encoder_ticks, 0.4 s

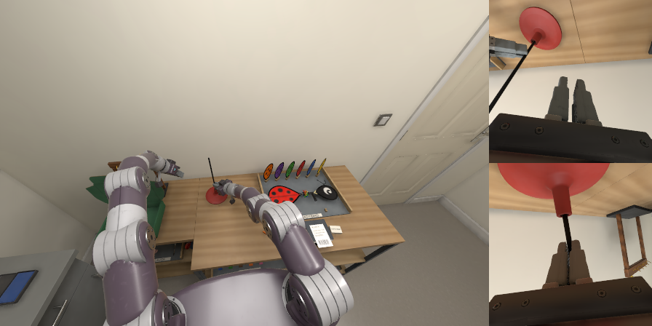R joints -14 78 43 14 121 28 -138, 688 56 123, 67 57 -46, -65 76 -1, 7. L joints 12 60 8 53 33 44 -61, 679 235 264, 37 -31 -88, 48 87 -11, 12. Torso joints 851. Base. Camera 26 -13 931, 71 -12 -69, -17 -99 0
1892,2935,2537,2211,3423,2363,483,7,2186,2736,2144,2655,2425,2550,1353,12,851,0,0,2048

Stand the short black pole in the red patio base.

1891,3041,2430,2228,3451,2370,453,0,2186,2756,2095,2691,2429,2545,1348,12,850,0,0,2048
